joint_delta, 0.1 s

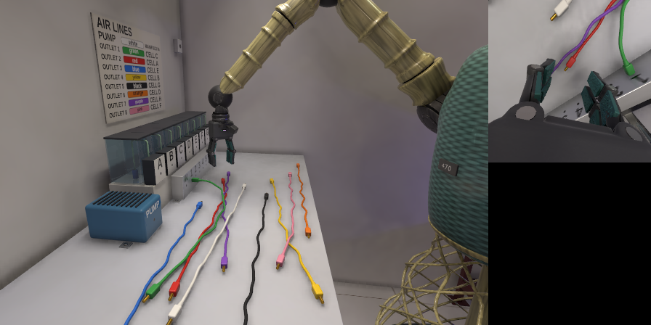R joints 139 11 -6 97 -7 -41 57, 777 -366 88, 0 0 -100, 89 45 1, 60. Torso joints 528. Base. Camera 689 629 379, 0 -96 -29, -100 0 1

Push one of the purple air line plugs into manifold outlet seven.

R500492467506536506595500 B500500500
